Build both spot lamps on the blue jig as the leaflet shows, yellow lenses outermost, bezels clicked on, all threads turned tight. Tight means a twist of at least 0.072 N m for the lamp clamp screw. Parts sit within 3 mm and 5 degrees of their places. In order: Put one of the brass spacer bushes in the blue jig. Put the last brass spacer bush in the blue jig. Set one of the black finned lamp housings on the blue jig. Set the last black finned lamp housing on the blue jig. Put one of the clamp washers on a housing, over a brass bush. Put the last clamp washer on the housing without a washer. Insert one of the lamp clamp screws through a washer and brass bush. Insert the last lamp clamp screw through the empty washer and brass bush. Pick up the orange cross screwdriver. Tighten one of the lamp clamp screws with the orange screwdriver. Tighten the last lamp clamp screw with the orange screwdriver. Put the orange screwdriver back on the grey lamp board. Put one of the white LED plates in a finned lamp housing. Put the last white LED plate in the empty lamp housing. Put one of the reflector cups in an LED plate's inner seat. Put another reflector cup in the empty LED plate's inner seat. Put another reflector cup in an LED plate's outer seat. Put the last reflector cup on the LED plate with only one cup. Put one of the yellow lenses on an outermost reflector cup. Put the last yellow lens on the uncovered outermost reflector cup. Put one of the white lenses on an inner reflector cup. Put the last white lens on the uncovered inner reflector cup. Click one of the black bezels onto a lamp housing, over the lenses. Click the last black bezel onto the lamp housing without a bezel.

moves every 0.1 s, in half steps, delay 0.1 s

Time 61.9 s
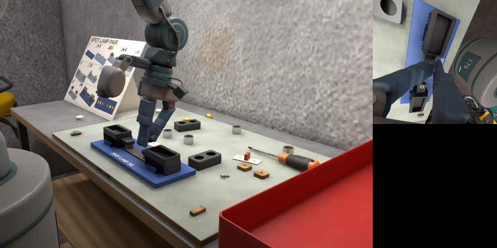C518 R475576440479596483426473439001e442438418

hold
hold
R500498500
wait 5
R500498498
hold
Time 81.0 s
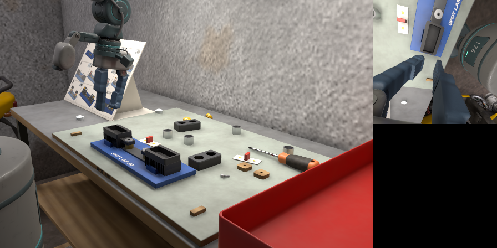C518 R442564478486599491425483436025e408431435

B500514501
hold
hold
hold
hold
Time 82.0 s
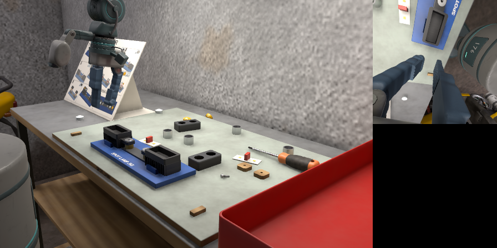C518 R440563481486599491425483437025e403431440

R566476454497544495493
R580482445497558495500
R583492442496566493500
R581496443496570491500
R580500445494570491500
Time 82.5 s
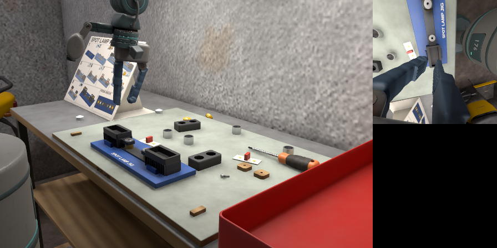C518 R459559468487599496403486480018e407431434

R580504445494570493500
R580506447496572493500
R578508448496572493500
R578508448496570493500
R578512448496570493500
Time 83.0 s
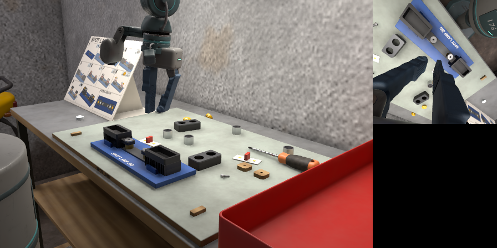C518 R481560454491600499411492546018e417434430

R578514448496570493500
R578518448496572493500
R578522448496570493500
R578526448496568493500
R578530448499566494500
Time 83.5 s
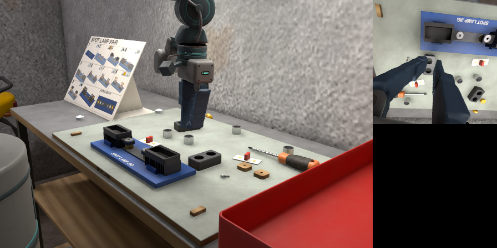C518 R503566439496600500459498591018e431440426

R575538450499558494500
R566544456499546494500
R544544470499528496500
R527538482499512496500
R511526493
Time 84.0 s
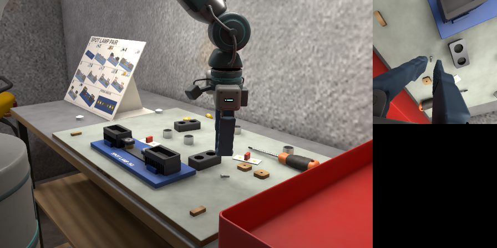C518 R520577428499600501500499600018e446451422

R502514498
R498506500
R498500500
hold
hold
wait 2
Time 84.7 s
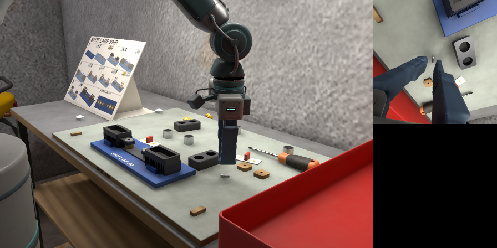C518 R521580427500600500500500600018e449453421

R496496501
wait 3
R498508502498494500500
R498520502498490500500
R498528502
R498528500
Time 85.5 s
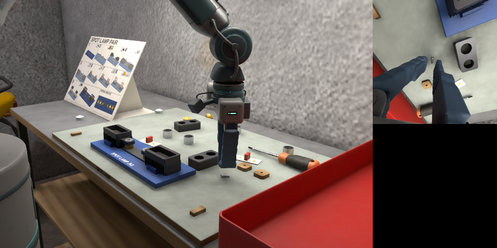C518 R522583428500600499496501600018e450454422

R498524500500500500500
R498516498
R497508497
R497502497
R499498494500502500500
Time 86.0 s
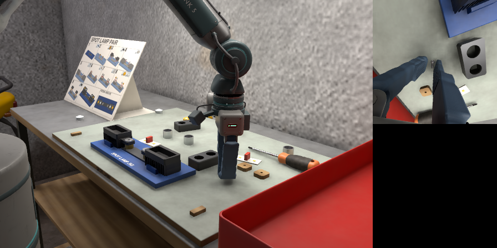C518 R521589427499600499496500600018e453457422

R498496492500506500500
R500496490500512500500
R501496485500518500500
R500498482500524500500
R499498478500528498500
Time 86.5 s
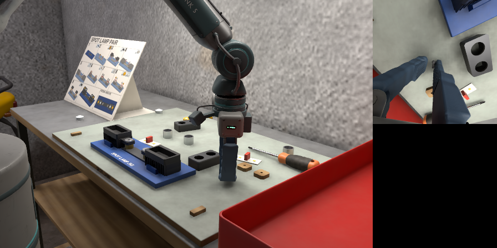C518 R522589424499600500507501600018e454458421

R498498474500532498500
R496496472500536500500
R494496473500536500500
R494496473500534500500
R492498473500522500500
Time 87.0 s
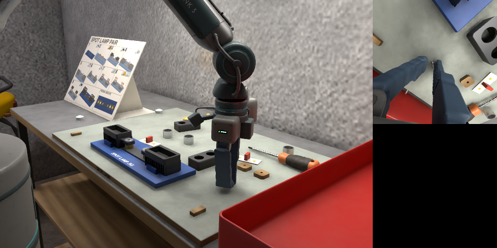C518 R522589417499600500538501592018e454457417

R490498476
R488498476
R488496476
R490496476500496498500
R490498476500490498500
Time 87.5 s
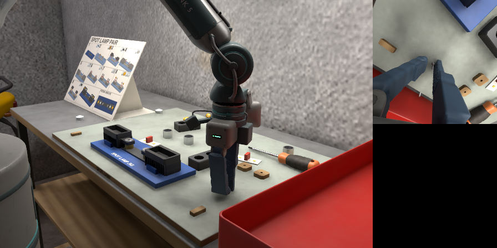C518 R520589410499600500544500590018e453456413

R491498477500478500500
R493498477498468500500
R495496479498464500500
R496496480500464500500
R496496480500468500500
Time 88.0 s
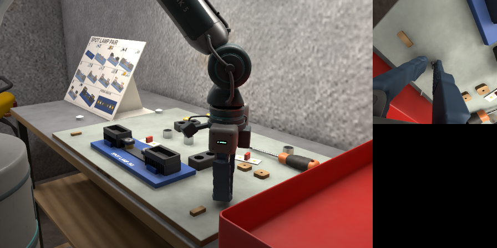C518 R518589404499600500516500599018e452456410

R496498482500472500500
R498498484500474500500
R501498485500476500500
R499498488500480500500
R500498490500484500500
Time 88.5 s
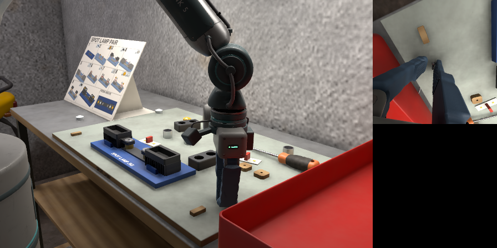C518 R518589400499600500494500600018e452456408

R498496492500488500500
R499496494500490500500
R499496496500494500500
R498498498500496500500
hold
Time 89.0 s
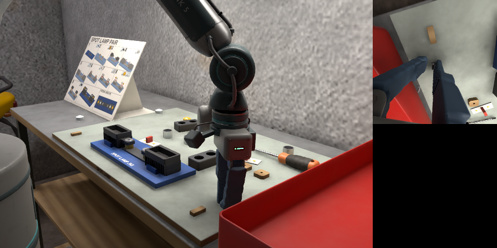C518 R519589398499600500484500599018e452456407

hold
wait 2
R498486500
R498474500500502500500
R496458501505508503500
R496448501512518508500
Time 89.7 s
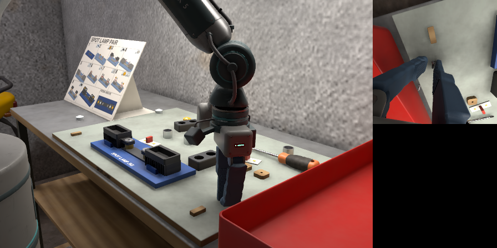C518 R519587398499600500484500599018e451455407

R494454501524534515500
R493466504536548523495
R493476506541556526500
R495480507543558525500
R495482507543558525500
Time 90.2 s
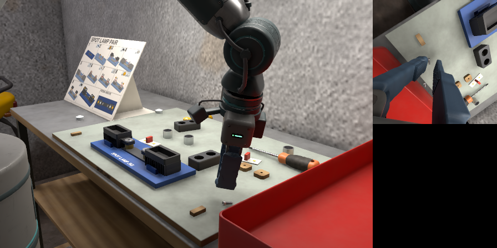C518 R518576399488594531527473593013e452458396

R497484505542558523500
R497486505542558523500
R499486504542560521500
R501488504541560519500
R501490504541560517500
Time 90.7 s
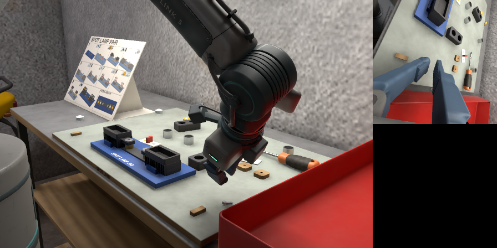C518 R518573401496574567573457553013e453463386

R502492502538562516500
R504492499538562514500
R506492499538564512500
R505494497536564512500
R505496497533566511500
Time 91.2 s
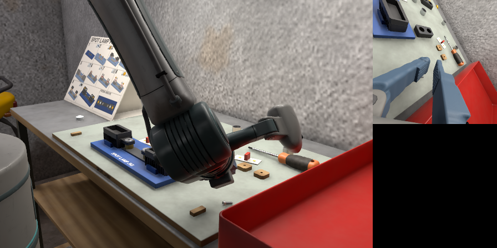C518 R520571401537545581591463479013e448463376

R505500495533566509500
R505502493530568508500
R506504490528568506500
R504508491523566503500
R504516489517562504500
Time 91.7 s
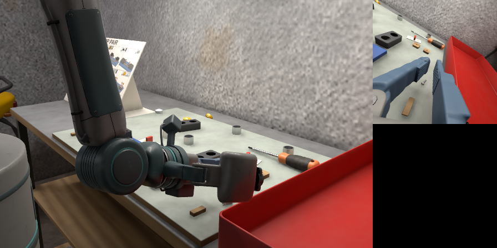C518 R521572399575530558565483426013e447462377

R502524489513548503500
R500528492508530500500
R499524494502514500500
R497514497500504500500
R498506498
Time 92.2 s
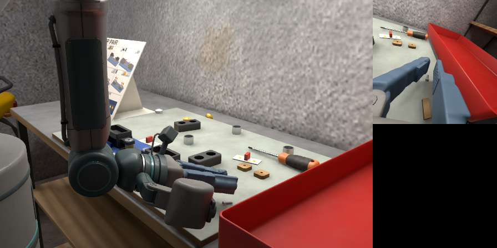C518 R522579397592528529532493406013e454466382

R498500500
hold
hold
hold
R498506500
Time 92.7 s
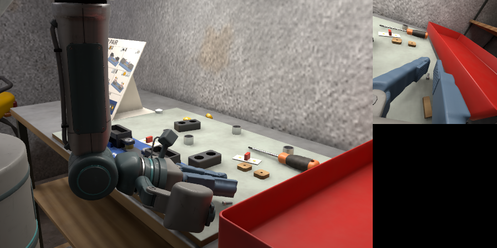C518 R522580397591528529532493406013e455467382

R498516500500502500500
R498518502
R498516502
R498510500
R498506498
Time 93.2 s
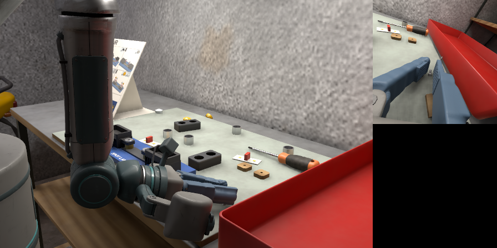C518 R522584397592528528532493405013e457471381

R496504501
hold
hold
R498498500
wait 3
R498498500500498498500
R498498500500498498497
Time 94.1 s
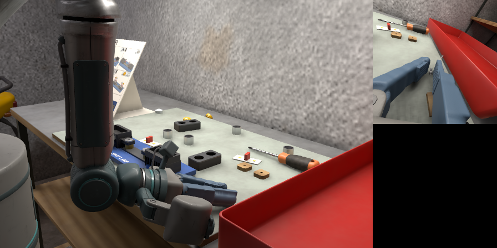C518 R522585397592528529532493405013e458472381

hold
hold
R498498498500500500497
hold
hold
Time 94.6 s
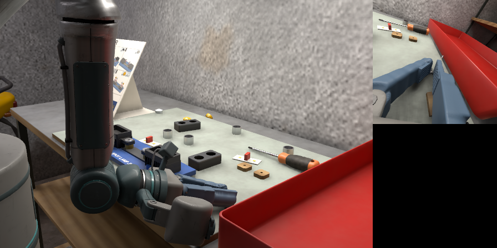C518 R522585397592527530533493406007e458473380

hold
R498498500
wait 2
R498496500
R498492500
R496484501
R496478499
R496482499
